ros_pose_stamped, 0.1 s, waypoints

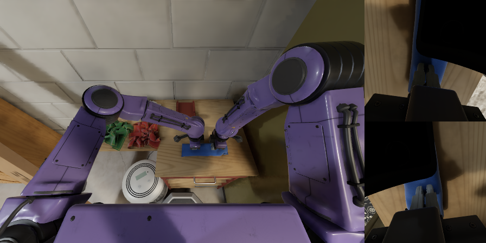R 408 -180 886, 0 6 -100, 100 0 0, 8. L 408 -68 888, 0 -6 -100, -100 1 0, 8. Base. Head 0 54. Camera 122 0 1532, 58 0 -81, 0 -100 0
right_pose: {position: {x: 0.4077, y: -0.1797, z: 0.8864}, orientation: {x: -0.706, y: -0.707, z: -0.021, w: 0.018}}
right_gripper: {position: 0.0080}
left_pose: {position: {x: 0.4080, y: -0.0683, z: 0.8876}, orientation: {x: 0.704, y: -0.709, z: 0.021, w: 0.021}}
left_gripper: {position: 0.0076}
base: {forward: 0.0000, left: 0.0000, turn_left: 0.000}
head: {pan: -0.001, tilt: 0.949}

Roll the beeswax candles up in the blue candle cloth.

right_pose: {position: {x: 0.3967, y: -0.1796, z: 0.8845}, orientation: {x: -0.707, y: -0.706, z: -0.018, w: 0.019}}
right_gripper: {position: 0.0090}
left_pose: {position: {x: 0.3973, y: -0.0681, z: 0.8855}, orientation: {x: 0.705, y: -0.708, z: 0.019, w: 0.019}}
left_gripper: {position: 0.0088}
base: {forward: 0.0003, left: 0.0000, turn_left: -0.001}
head: {pan: -0.001, tilt: 0.946}
